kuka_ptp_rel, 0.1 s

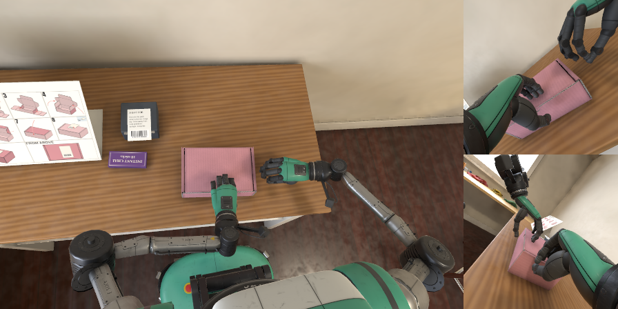R joints 17 62 -38 98 142 -52 -100, 397 -161 97, 10 61 -79, 15 77 62, 4, tips 15 29 124, 20 40 116, 5 56 123, -13 69 123, -28 67 109. L joints 58 30 -100 123 -8 -86 93, 380 -26 80, 32 -6 -95, -93 15 -33, 48, tips 15 -18 124, 21 -81 126, 4 -81 125, -12 -83 122, -28 -77 109. Torso joints 300. Base. Camera 187 126 1105, 29 -18 -94, -18 -98 13

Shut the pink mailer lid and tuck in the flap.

R: PTP_REL {A1 -2.27, A2 4.53, A3 1.23, A4 4.56, A5 0.52, A6 5.55, A7 2.21}
R: GRIP(18.4)
R: SET_index({index_x -0.1, index_y 5.5, index_z 1.7})
R: SET_middle({middle_x 0.0, middle_y 1.6, middle_z 0.4})
L: GRIP(47.4)
L: SET_thumb({thumb_x 0.0, thumb_y 1.5, thumb_z 0.0})
L: SET_index({index_x 0.0, index_y 1.4, index_z 0.0})
L: SET_middle({middle_x 0.3, middle_y 1.0, middle_z -0.5})
L: SET_ring({ring_x 0.0, ring_y 2.0, ring_z -0.4})
